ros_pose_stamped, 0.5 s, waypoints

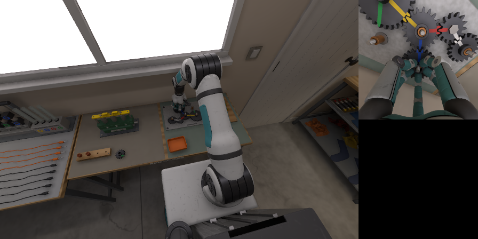R 659 36 42, 1 0 -100, 39 92 0, 21, tips 0 -18 146, 18 -5 146, 11 15 146, -11 15 146, -17 -6 146. Base. Head -12 56. Camera 13 172 854, 54 -12 -83, -21 -98 0
pose: {position: {x: 0.6585, y: 0.0358, z: 0.0418}, orientation: {x: 0.201, y: 0.980, z: 0.000, w: 0.006}}
gripper: {position: 0.0207}
thumb: {thumb_x: 0.0000, thumb_y: -0.0177, thumb_z: 0.1461}
index: {index_x: 0.0175, index_y: -0.0054, index_z: 0.1457}
middle: {middle_x: 0.0110, middle_y: 0.0153, middle_z: 0.1464}
ring: {ring_x: -0.0110, ring_y: 0.0149, ring_z: 0.1461}
little: {little_x: -0.0169, little_y: -0.0057, little_z: 0.1462}
base: {forward: 0.0000, left: 0.0000, turn_left: 0.000}
head: {pan: -0.208, tilt: 0.978}

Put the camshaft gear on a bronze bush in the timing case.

pose: {position: {x: 0.6588, y: 0.0368, z: 0.0314}, orientation: {x: 0.201, y: 0.980, z: 0.001, w: 0.003}}
gripper: {position: 0.0057}
thumb: {thumb_x: 0.0000, thumb_y: 0.0015, thumb_z: 0.1345}
index: {index_x: -0.0064, index_y: 0.0032, index_z: 0.1288}
middle: {middle_x: -0.0056, middle_y: -0.0069, middle_z: 0.1284}
ring: {ring_x: 0.0047, ring_y: -0.0061, ring_z: 0.1292}
little: {little_x: 0.0082, little_y: 0.0030, little_z: 0.1292}
base: {forward: 0.0000, left: 0.0001, turn_left: 0.000}
head: {pan: -0.210, tilt: 0.978}
